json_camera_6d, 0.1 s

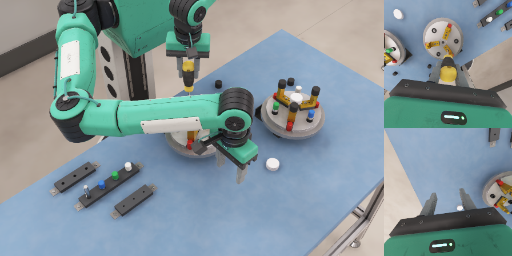R 92 100 1105, 1 66 75, -66 -56 51, 56. L -9 -151 1262, 0 66 75, -100 -5 5, 31. Base. Camera 1116, 0 -66 -75
{"right": {"position": [0.092, 0.100, 1.105], "rotation": [-0.755, 0.494, -0.431, -0.656, -0.560, 0.506], "gripper": 0.056}, "left": {"position": [-0.009, -0.151, 1.262], "rotation": [-0.072, 0.750, -0.658, -0.997, -0.052, 0.050], "gripper": 0.031}, "base": [0.000, 0.000, 0.000]}

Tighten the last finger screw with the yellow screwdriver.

{"right": {"position": [0.092, 0.100, 1.105], "rotation": [-0.755, 0.494, -0.432, -0.656, -0.560, 0.506], "gripper": 0.056}, "left": {"position": [-0.007, -0.151, 1.262], "rotation": [0.424, 0.679, -0.599, -0.906, 0.325, -0.273], "gripper": 0.000}, "base": [0.000, 0.000, 0.000]}
